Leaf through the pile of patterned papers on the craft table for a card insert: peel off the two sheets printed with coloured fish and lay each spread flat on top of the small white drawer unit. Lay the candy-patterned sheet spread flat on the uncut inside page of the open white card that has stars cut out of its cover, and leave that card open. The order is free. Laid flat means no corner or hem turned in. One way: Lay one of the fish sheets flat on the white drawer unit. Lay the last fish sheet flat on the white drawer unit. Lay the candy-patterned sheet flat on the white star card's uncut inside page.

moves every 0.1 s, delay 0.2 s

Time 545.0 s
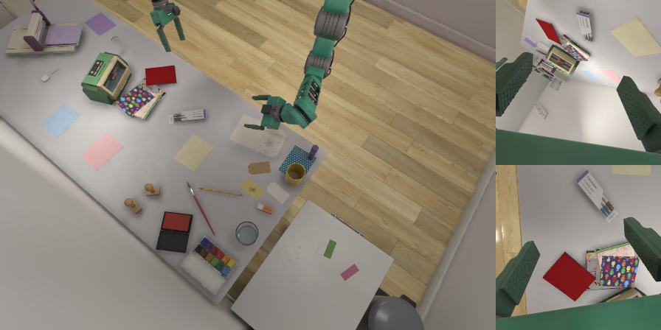C567 R422734488519590460463469412104e483713561 L502741410431560542473532409104e573738467

hold
B500497499
B500488495
B500475491
B500462486
B501452482
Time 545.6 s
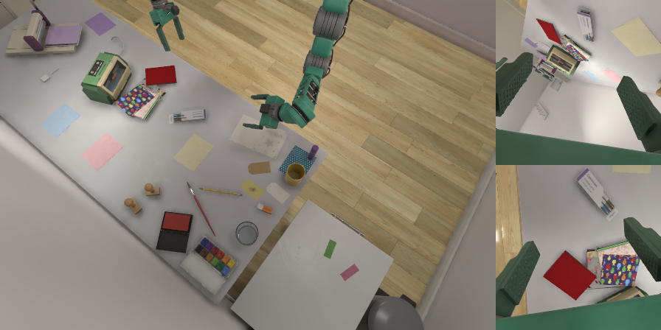C567 R420734491519590460463469413104e482713563 L499741412432560542472532409104e571738468

B501443478
B502437477
B503433475
B504432475
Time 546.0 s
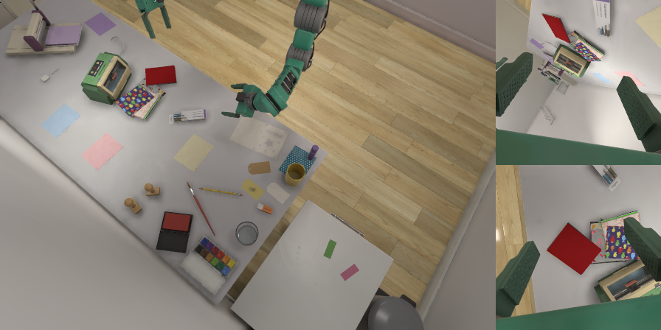C567 R401734509517590459458469415104e469713576 L476741426434560546467532411104e553738477

B504434475
B503437476
B502444478
B502451481
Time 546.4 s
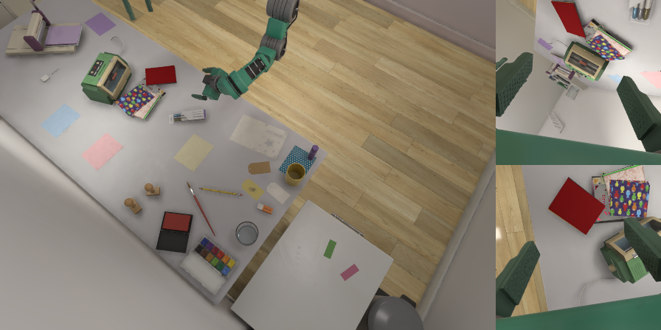C567 R374734538513590458451469418104e445713602 L442741449438560551460532414104e521738496

B502462486
B502474490
B501487495
hold
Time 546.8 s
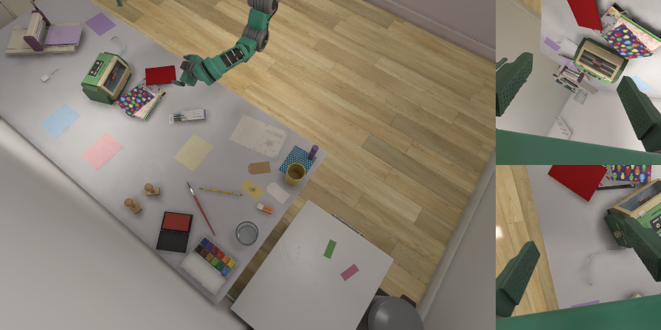C567 R361734555512590457448469421104e435713615 L425741464440560554456532416104e505738506

hold
hold
hold
hold
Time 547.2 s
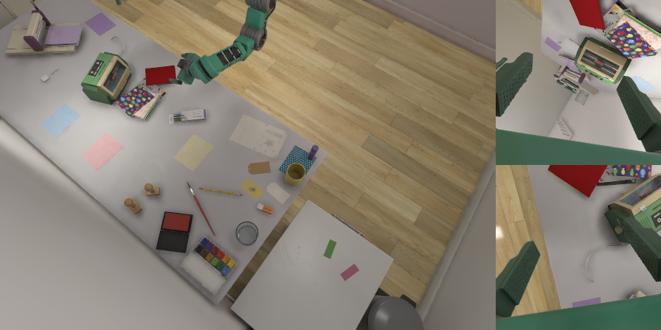C567 R361734555512590457448469421104e434713616 L425741464441560554456532416104e505738506

hold
hold
R500502500 L500502500
R500506500e500506500 L500506500e500506500
R500513500e500513500 L500513500e500514500
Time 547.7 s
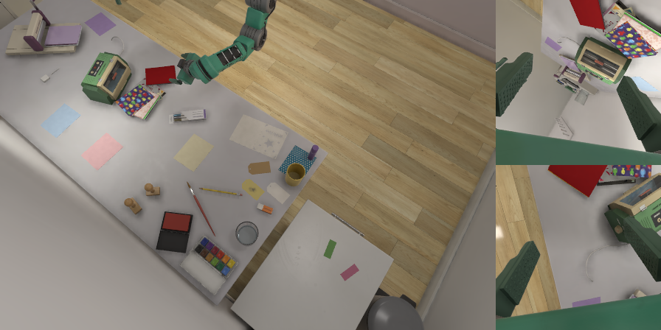C567 R361734556512590457448469421104e434713616 L424741464441560554456532416104e505738506

R500520500e500521500 L500520500e500521500
R500526500e501525500 L500526500e500524501
R500529500e501527500 L500530500e501525502
R500528500e501526500 L500528500e501525501
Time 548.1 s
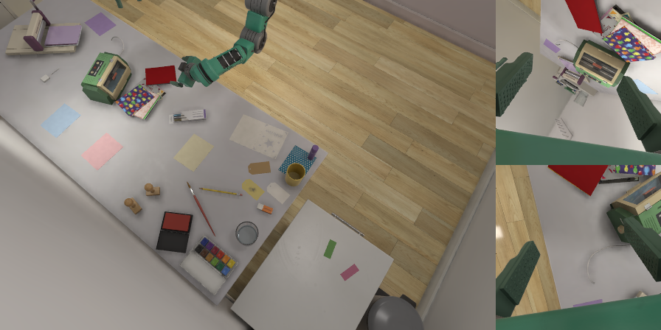C567 R361741556512590457448469421104e434720616 L424748464441560554456532416104e505745507

R500526500e501525500 L500526500e500524501
R500523500e500523500 L500523500e500524500
R500523500e500524500 L500523500e500524500
R500523500e500524500 L500523500e500524500
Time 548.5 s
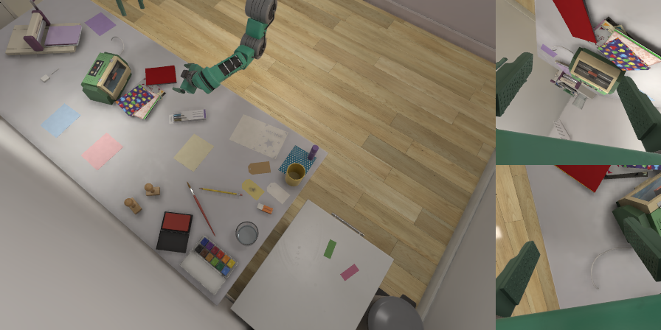C567 R361751556512590457448469421104e435729616 L424758464441560554456532416104e505754507

R500524500e500524500 L500523500e500524500
R500525500e500524500 L500525500e500524500
R500524500e500524500 L500524500e500524500
R500524500e500524500 L500524500e500524500
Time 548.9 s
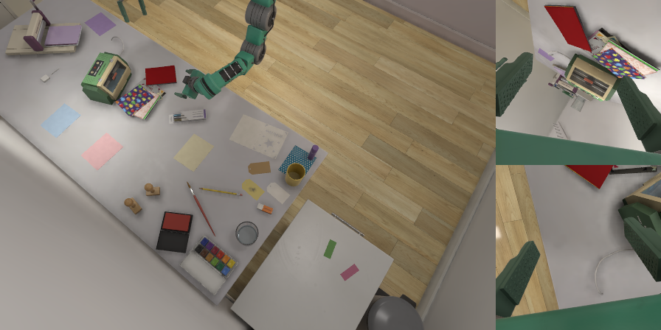C567 R361760556512590457448469421104e435738616 L424767464441560554456532416104e505763507

R500522500e500523500 L500522500e500524500
R500523500e500524500 L500523500e500524500
R500523500e500523500 L500523500e500524500
R500520500e499522500 L500519500e499523499
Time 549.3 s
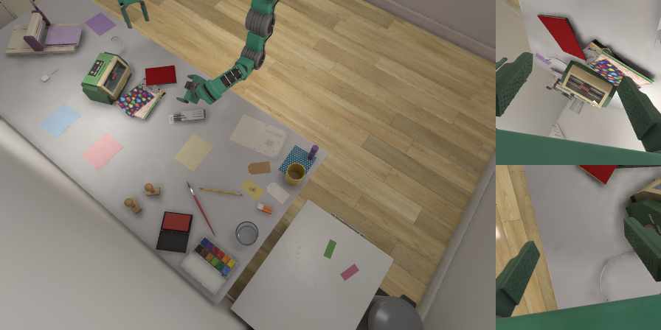C567 R361768556512590457448469421104e435745616 L424775464441560554456532416104e505770507

R500513500e499516500 L500513500e499518498
hold
hold
hold
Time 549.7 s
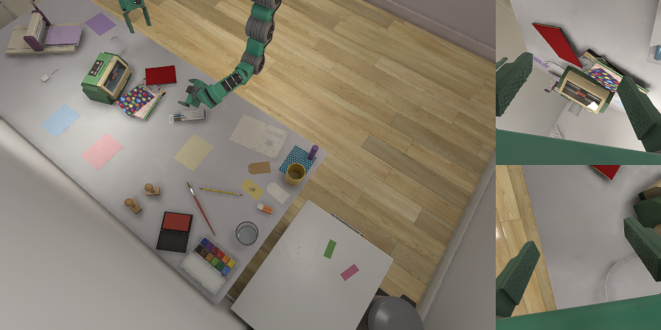C567 R361774556512590457448469421104e434753616 L424782464440560554456532416104e505778507

hold
hold
R500500500500498501460 L500501500501499499460
R500500500499490505460 L500500500506494494460
R500500500497479510460 L500500500513487488460
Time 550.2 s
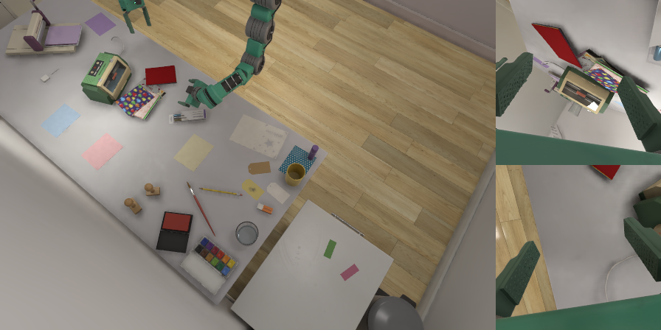C567 R361774556512590457448469421104e434754616 L424782464441560554456532416104e505779506

R500501500496466516500 L500500500520479482500
R500501500495456521500 L500500500526473477460
R500500500494449524460 L500500500530470473467
R500500500493446525460e498505499 L500500500532468471500e500500499
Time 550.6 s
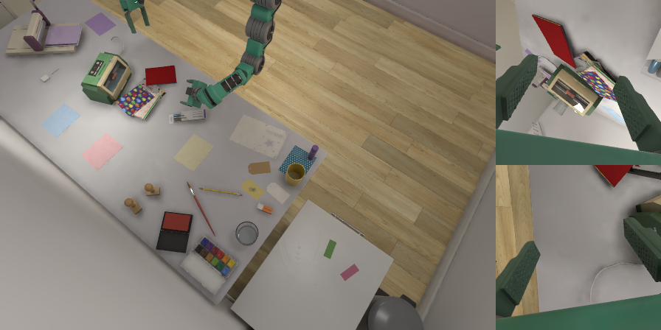C567 R361775556512590457480460411097e433756615 L424782464440560554480553418083e505779507

R500500500493445526460e500501500 L500501500533467470500e500500499
R500501500493444527460e501499500 L500500500533466469500e499500500
R500501500493445527460 L500501500533466469500
R500500500493444527460e500501500 L500500500533466469500e501500500
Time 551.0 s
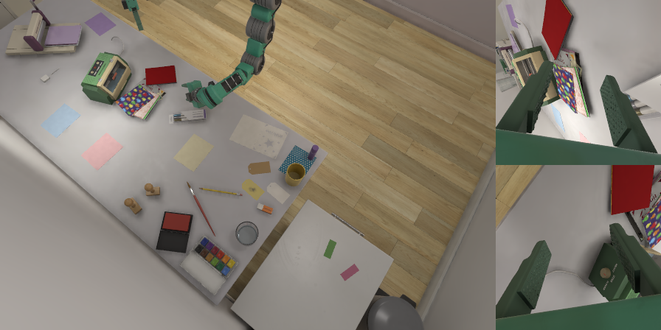C567 R361774556512590457545457422067e433757615 L424782464440559554527578444055e505779506

R500500500493444527460e500500500 L500500500533466469500e500500500
R500500500493444527460e500498500 L500500500533466470500e500500500
R500501500493444527500e500500500 L500500500533466470500e500500500
R500500500493444527500e500499500 L500500500534466470500e500500500
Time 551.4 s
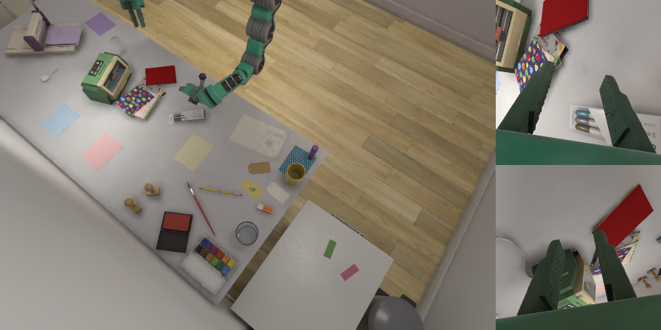C567 R361774556511590457595478479031e433758615 L424782464440560553571570500055e505779507

R500500500494444527500 L500500500534466470500
R500500500494445526500e500501500 L500500500533467470500e501500500
R500500500494448525500e500499500 L500500500531469471500e500500500
R500500500494451523500 L499499500529471473500
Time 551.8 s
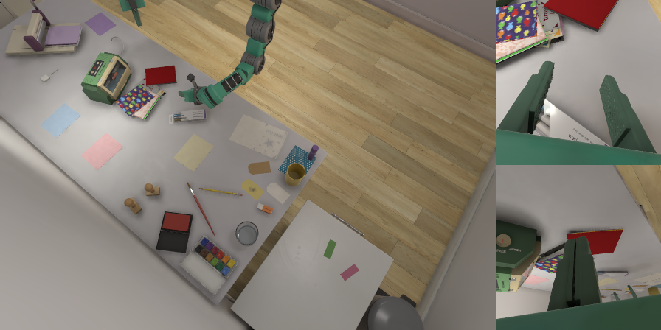C567 R361775556511590457586512549000e433758615 L424782464440560553578527557055e505779507

R500500500494457520500e500501500 L500500500525474477500e499499498
R500500498495465517500 L499500500521478481500
R500500490498475516500e501502500 L495500499517484486500
R501501479500482516500e501506498 L490499497516487490500
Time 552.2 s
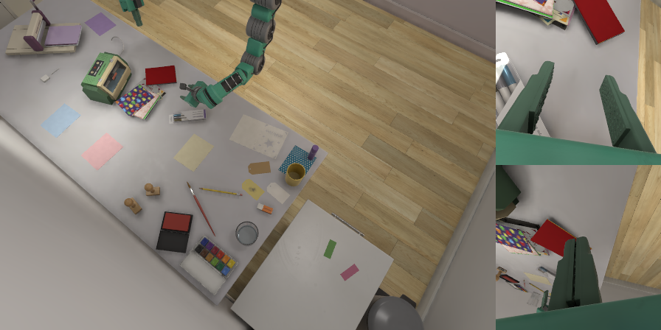C567 R361774556512590457527539588000e432758615 L424782464440560553547472584055e505779507

R502501466501486515500e497510494 L484498494514489493500e494495492
R503501456501487515500 L480498492514489493500e493494491
R503499449501487516500 L476498492514489493500e491492489
R504500446501487516500 L473499491514489493500e489493488
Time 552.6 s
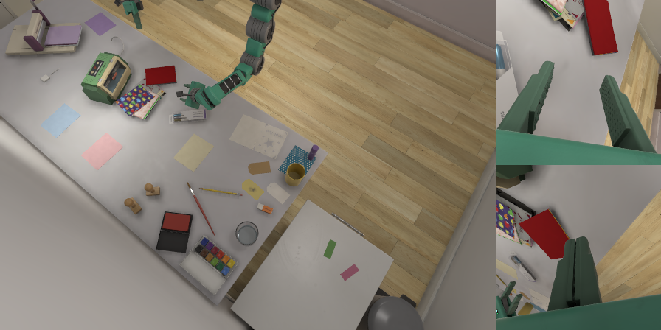C567 R361775549505591459500541591000e432760614 L421781463439557555529452583055e504778505

R504500444501487515500 L471499490513489493500e488493487
R505500444501487515500 L469499489513489494500e487492487
R504500444501487515500 L468500488513488494500e487492488
R504501444500486516500 L467501489514488493500e487491488
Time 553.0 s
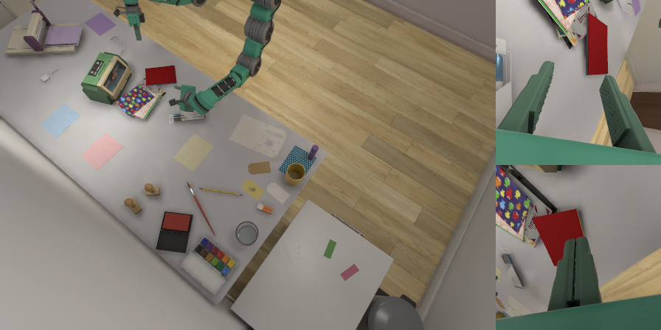C567 R363775527493591460473537589000e427765606 L410781459436553556510434574055e498774499

R501503444500487515500 L468503490514489493500e486490489
R497506444500487515500 L468504490514489493500
R492511445501487515500 L470505491514489494500
R487515446501487516500 L471506492513488494500
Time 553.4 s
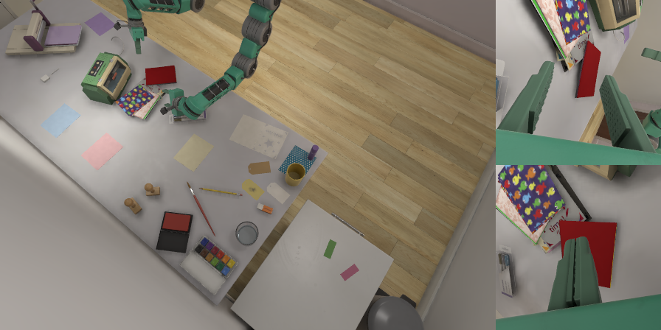C567 R364776506482589459452528583000e424766596 L398782455432548556494421561055e493771494

R482520450501487515500 L474507493513489493500
R478524454500488515500 L475508494513489493500
R475526461500489513500 L478508495512490494500
R474526466500490512500 L480509496511491495500
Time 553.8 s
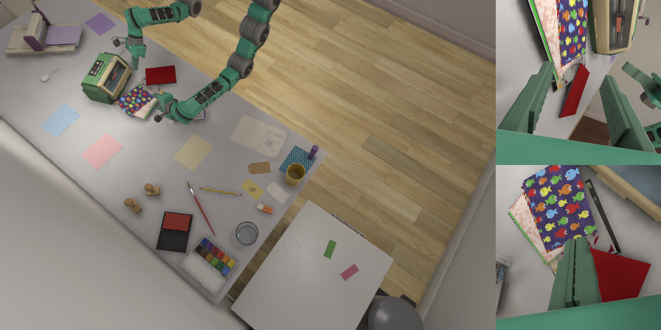C567 R359781485472585456434516573000e421765587 L387784452429544554479412544055e488767492

R476525473500491511500 L484509497509492496500
R478523478500493509500 L485507497507494496500
R481519483500495507500 L487506497505495497500
R484515487500496504500 L489505498504497498500
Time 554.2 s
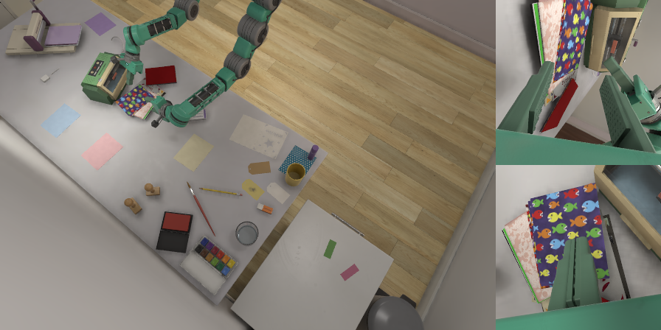C567 R352790474466581453424505565000e419765582 L380787450426542552470409530055e486766491

R490509493 L493503498
hold
L500500500
R500501501
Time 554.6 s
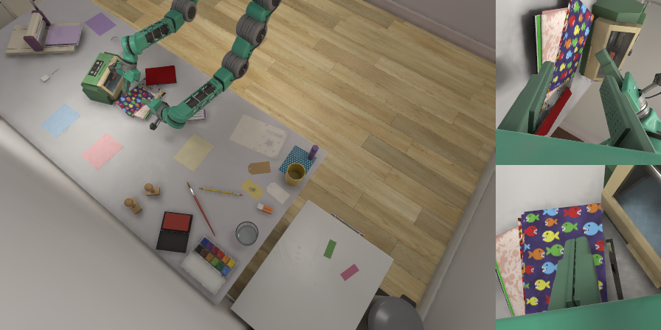C567 R346795468463579451420500560000e416764579 L376789449425541551466409523055e484764489

hold
R499504500 L500505499
R499510500 L501514498
R500515500 L500520499
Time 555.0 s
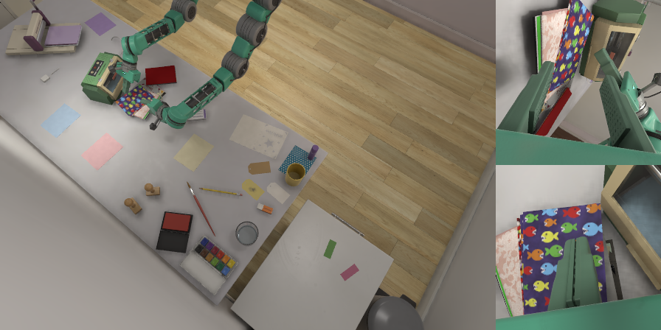C567 R346796468463579451420500560000e416764579 L376789449425541551466409523055e484764489

R500516500 L496520502
R500514499 L493515505
R499511499 L491508506
R499506499 L493502505
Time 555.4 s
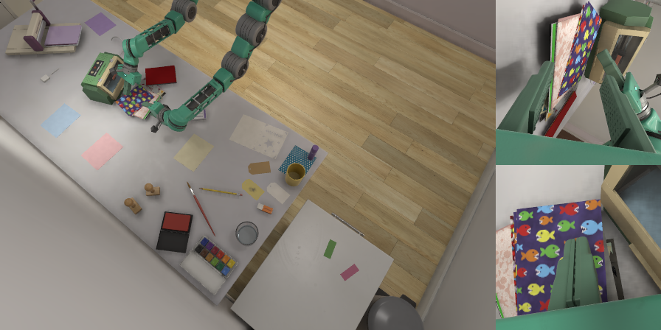C567 R346800468463579451420500560000e416764579 L376795449425541552466409523055e484764489

L496500503
hold
hold
hold
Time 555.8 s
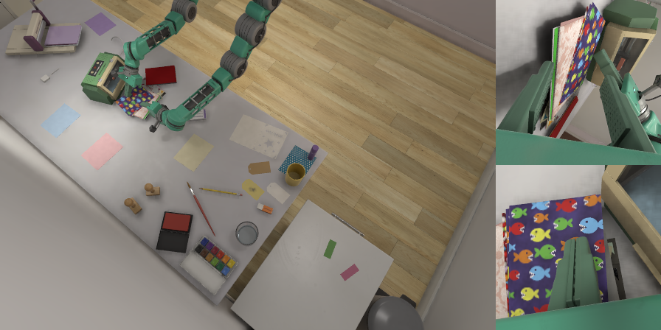C567 R345803468463579451420500560000e416765579 L373797451424541551466409523055e483763490

R500502500
R500504500
R500505500
hold
R500501500
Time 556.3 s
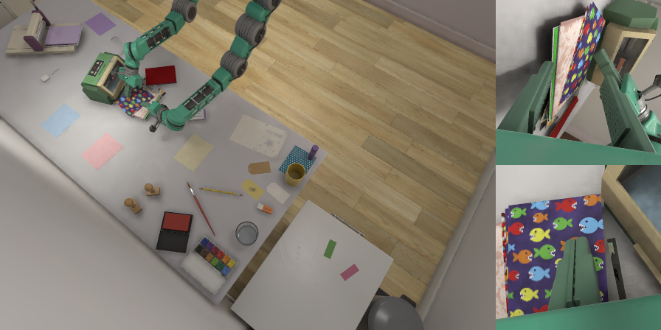C567 R345804468463579451420500560000e416765580 L373797451424541551466409523055e483764490

hold
hold
hold
R500501500
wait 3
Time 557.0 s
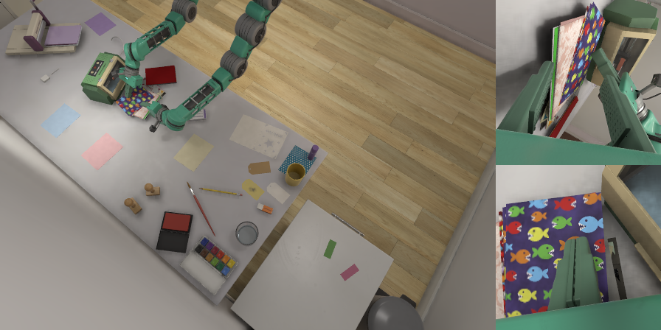C567 R345805468463579451420500560000e416765580 L373797451424541551466409523055e483764490

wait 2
R503500498
R506500496
R511500492 L500501500
R515500488
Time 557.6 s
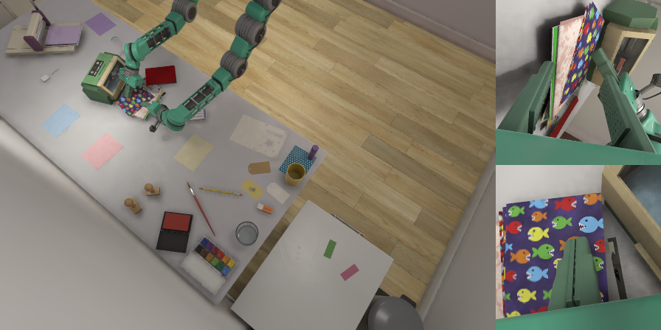C567 R345805467463579451420500560000e416765580 L373797451424541551466409523055e483764490

R519500485
R520500485
R517500487
R513500491
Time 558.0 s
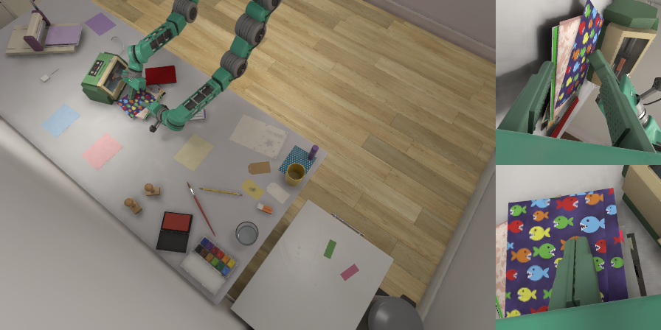C567 R352805463463579451420500560000e418764577 L373797451424541551466409523055e483764490

R507500495 L502502498
R503500498 L504504497
L503505498
R501500499 L500505500
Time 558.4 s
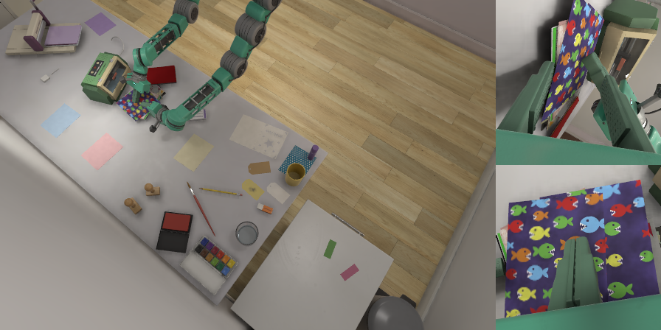C567 R356805460463579451420500560000e419764576 L374797451424541551466409523055e483763489

R503500497
R506500495 L499501501
R509500493
R510500492 L500500501
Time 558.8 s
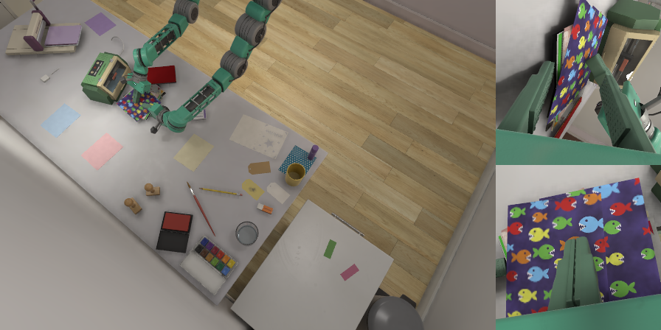C567 R356805459463579451420500560000e419764576 L374799450424541551466409523055e483763489

R510501493
R508501494
hold
hold
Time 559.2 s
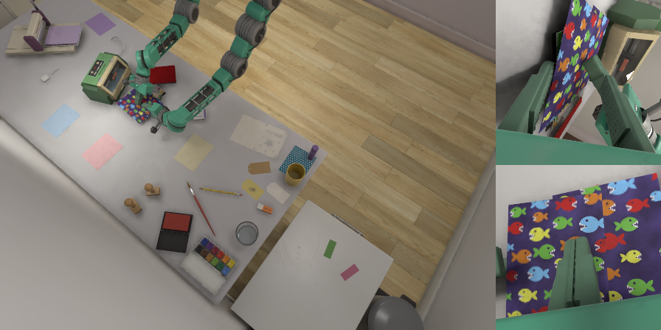C567 R360805456463579451420500560000e421763574 L374799450425541551466409523055e483763489

R500500500
hold
hold
R500490501 L500499500500500500460
R500480504 L500498500500500500460
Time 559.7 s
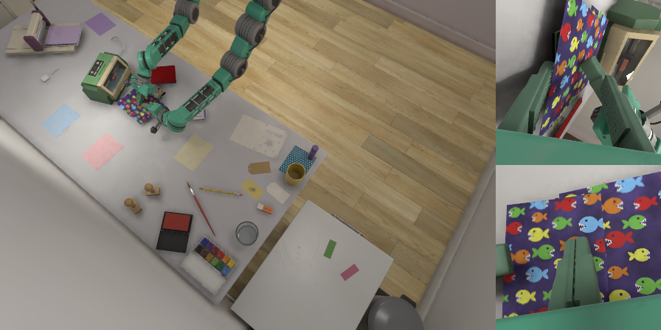C567 R361805456463579451420500560000e421763574 L374799450424541551466409523055e483763489

R501467508 L500493500500500500460
R502463515501500499500 L499488500
R505458522502500499500 L499486501
R507458528503500498500 L498488502500500500460
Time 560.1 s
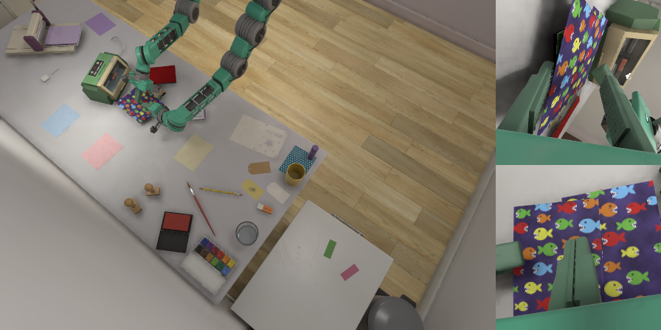C567 R361797458463579451420500560000e421763575 L374797450424541551466409523055e483764489

R510459533504500497500 L497492502500500500460
R511461536504500497500 L496496503500500500463
R511463537504500497500e502500510 L496499503
R510465536504500497500e501499508 L496500503
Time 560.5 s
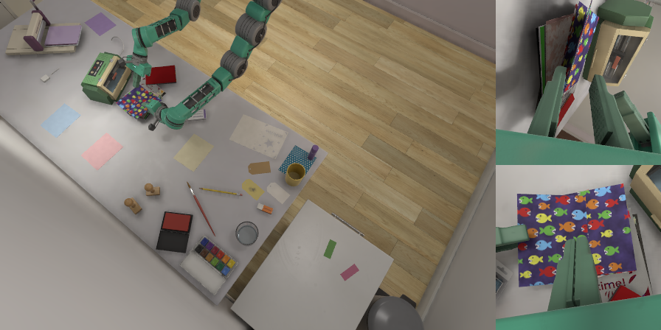C567 R365779470466582454420500560000e422763580 L373793451425541551466409523019e483764490

R509468533504500497500e500498505 L497501502
R508471529504500497500 L497500501
R507475524 L498499501
R506480520503500498500 L499498501
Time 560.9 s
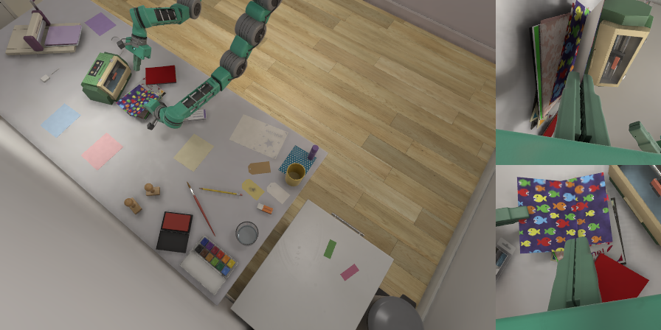C567 R368768482468585457420500560000e423763582 L371793452424541551466409523001e482764490

R504488513 L500495501
L501491500
R500500501 L502483499
L504475498500499500500
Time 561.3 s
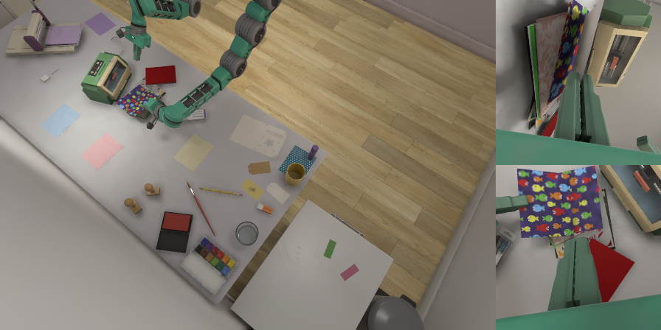C567 R370761488470586459420500560000e422761584 L371792452424541551466409523001e482763490

L511465498500497500500
L521458499500495500500
L535457501501492500500
L544460502501490500500
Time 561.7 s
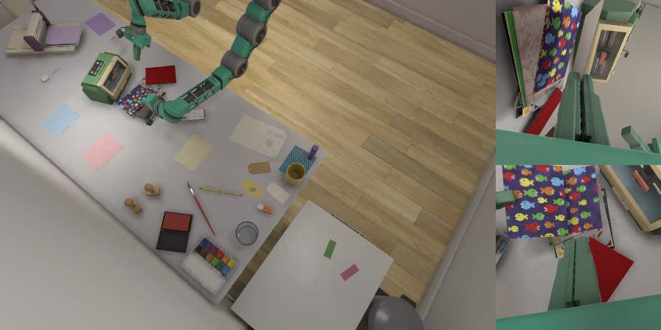C567 R370761488470586460420500560000e422761583 L375779452423541548465409522001e485766492

L550463503501488500500
L551464504500488500500
L552464504500487500500
L551465503500487500500
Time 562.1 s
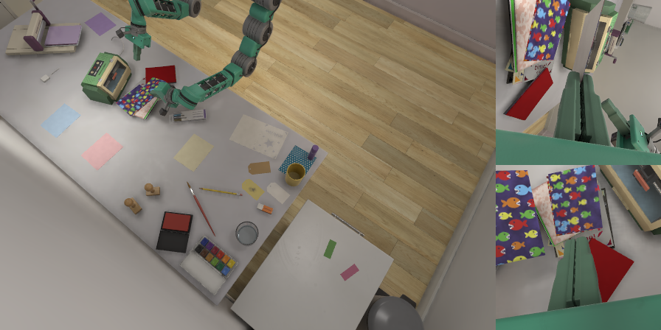C567 R370761488470587460420500560000e422761583 L393765453416541536462409516001e497774501

L550466503501488500500
L548468503501489500500
L544470502501490500500
L538475501500491500500
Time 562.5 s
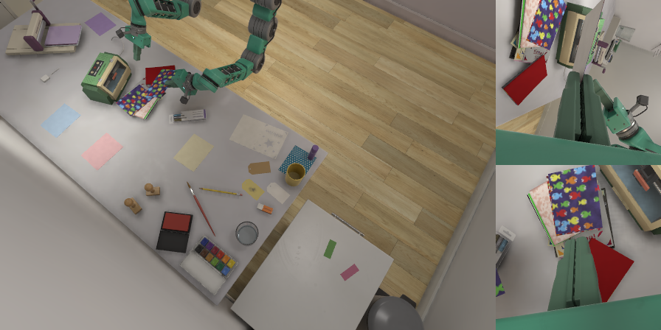C567 R370761488470587460420500560000e422761583 L409753454412541524460409511001e504777508

L523484501500494500500
L510493500
hold
hold
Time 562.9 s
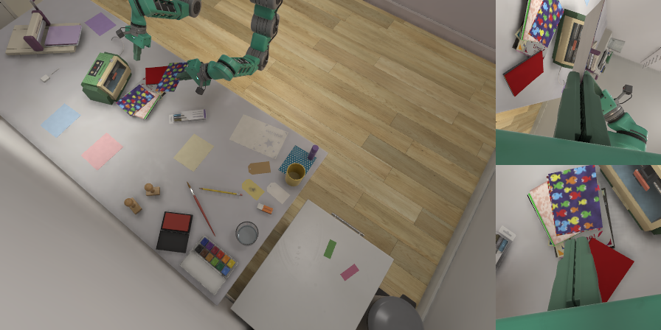C567 R370761488470586460420500560000e422761583 L422745455410541514460409507001e510778513

hold
hold
B500501500
B499503499
B497507498
